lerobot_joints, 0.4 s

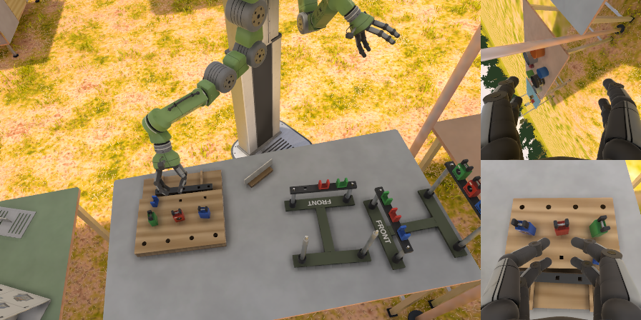R joints 84 -1 75 26 54 -94 69, 250 -747 137, 46 -31 -83, -57 -82 -1, 32, tips 19 -24 147, 18 24 147, -18 24 146, -18 -24 147. L joints -25 -51 65 129 103 124 147, 406 194 313, 73 26 -63, -66 3 -75, 126, tips 18 74 147, 18 -74 147, -18 -74 147, -18 74 147. Torso joints 742. Base. Camera 914 -895 1139, -48 33 -81, 66 74 -9
{"right_j1.pos": 83.5, "right_j2.pos": -1.1, "right_j3.pos": 75.1, "right_j4.pos": 26.3, "right_j5.pos": 53.9, "right_j6.pos": -93.6, "right_j7.pos": 68.8, "right_grip.pos": 25, "right_thumb_x.pos": 18.6, "right_thumb_y.pos": -24.1, "right_thumb_z.pos": 146.7, "right_index_x.pos": 18.4, "right_index_y.pos": 23.9, "right_index_z.pos": 146.5, "right_middle_x.pos": -18.4, "right_middle_y.pos": 23.7, "right_middle_z.pos": 146.5, "right_ring_x.pos": -18.4, "right_ring_y.pos": -23.8, "right_ring_z.pos": 146.6, "left_j1.pos": -25.2, "left_j2.pos": -50.9, "left_j3.pos": 64.8, "left_j4.pos": 129.5, "left_j5.pos": 103.0, "left_j6.pos": 124.4, "left_j7.pos": 147.2, "left_grip.pos": 100, "left_thumb_x.pos": 18.4, "left_thumb_y.pos": 74.0, "left_thumb_z.pos": 146.6, "left_index_x.pos": 18.4, "left_index_y.pos": -74.1, "left_index_z.pos": 146.5, "left_middle_x.pos": -18.4, "left_middle_y.pos": -74.1, "left_middle_z.pos": 146.5, "left_ring_x.pos": -18.4, "left_ring_y.pos": 74.1, "left_ring_z.pos": 146.5, "t1.pos": 742.4, "forward.pos": 0.0, "left.pos": 0.0, "turn_left.pos": 0.0}

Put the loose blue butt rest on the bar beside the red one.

{"right_j1.pos": 88.5, "right_j2.pos": 11.9, "right_j3.pos": 61.7, "right_j4.pos": 21.1, "right_j5.pos": 48.2, "right_j6.pos": -83.7, "right_j7.pos": 67.3, "right_grip.pos": 26, "right_thumb_x.pos": 18.6, "right_thumb_y.pos": -23.4, "right_thumb_z.pos": 146.2, "right_index_x.pos": 18.4, "right_index_y.pos": 24.2, "right_index_z.pos": 146.6, "right_middle_x.pos": -18.4, "right_middle_y.pos": 24.1, "right_middle_z.pos": 145.9, "right_ring_x.pos": -18.4, "right_ring_y.pos": -24.1, "right_ring_z.pos": 146.7, "left_j1.pos": -25.0, "left_j2.pos": -50.9, "left_j3.pos": 64.7, "left_j4.pos": 129.5, "left_j5.pos": 103.1, "left_j6.pos": 124.3, "left_j7.pos": 147.2, "left_grip.pos": 100, "left_thumb_x.pos": 18.4, "left_thumb_y.pos": 74.0, "left_thumb_z.pos": 146.6, "left_index_x.pos": 18.4, "left_index_y.pos": -74.1, "left_index_z.pos": 146.5, "left_middle_x.pos": -18.4, "left_middle_y.pos": -74.1, "left_middle_z.pos": 146.5, "left_ring_x.pos": -18.4, "left_ring_y.pos": 74.1, "left_ring_z.pos": 146.5, "t1.pos": 742.4, "forward.pos": -0.1, "left.pos": 0.0, "turn_left.pos": 0.0}
